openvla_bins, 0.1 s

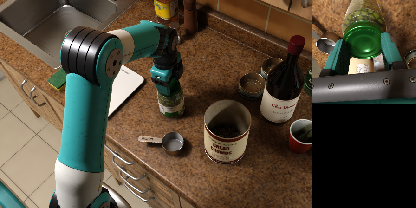R 38 -64 1059, 11 56 82, 46 -77 45, 53. Camera 986, -12 -56 -82

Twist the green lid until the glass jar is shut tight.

128 128 128 129 134 136 144
